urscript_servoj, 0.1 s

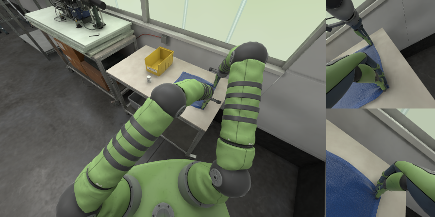R joints 1 47 -34 86 -16 12 32, 705 -533 797, -5 4 -100, 77 -64 -7, 0, tips 14 31 146, 22 45 142, 6 45 144. L joints -61 73 -16 74 -15 18 28, 513 -371 797, -5 4 -100, -77 64 7, 0, tips 14 -29 147, 22 -43 143, 5 -44 143. Torso joints 418. Camera 43 -12 1520, 56 -8 -82, -14 -99 0
servoj([0.0207, 0.8241, -0.5991, 1.5004, -0.2737, 0.2122, 0.5599]) # right
rq_move(255) # right
set_thumb([0.014, 0.031, 0.146]) # right
set_index([0.022, 0.045, 0.142]) # right
set_middle([0.006, 0.045, 0.144]) # right
servoj([-1.0711, 1.2818, -0.2764, 1.2889, -0.2575, 0.3212, 0.4913]) # left
rq_move(255) # left
set_thumb([0.014, -0.029, 0.147]) # left
set_index([0.022, -0.043, 0.143]) # left
set_middle([0.005, -0.044, 0.143]) # left
set_torso([0.418])

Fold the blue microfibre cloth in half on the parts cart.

servoj([0.0112, 0.8167, -0.6047, 1.5032, -0.2741, 0.2205, 0.5616]) # right
set_thumb([0.018, 0.071, 0.138]) # right
set_index([0.018, 0.028, 0.132]) # right
set_middle([0.005, 0.032, 0.137]) # right
servoj([-1.0682, 1.2700, -0.2752, 1.2972, -0.2591, 0.3251, 0.4865]) # left
set_thumb([0.017, -0.069, 0.140]) # left
set_index([0.017, -0.023, 0.132]) # left
set_middle([0.005, -0.032, 0.137]) # left
